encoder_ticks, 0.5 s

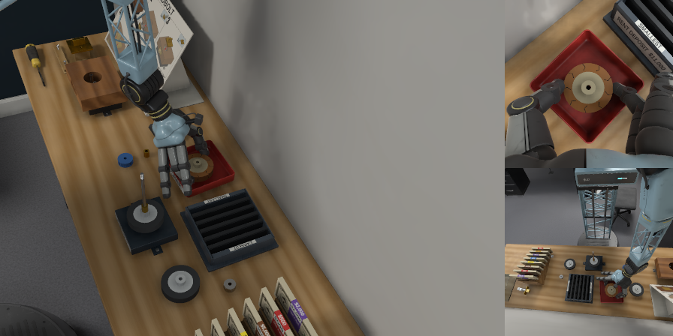R joints -20 70 2 101 80 -32 73, 718 121 831, 38 -37 -85, -70 -71 0, 83, tips 0 -55 176, 30 117 163, 0 51 178, -30 126 156. Torso joints 743. Camera 297 -812 1944, 37 57 -74, 89 -45 9
1819,2843,2074,3202,2958,1689,2877,83,0,-55,176,30,117,163,0,51,178,-30,126,156,743

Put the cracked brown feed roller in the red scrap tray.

1819,2846,2074,3200,2954,1689,2880,69,0,-54,176,30,118,163,0,49,178,-30,125,155,743
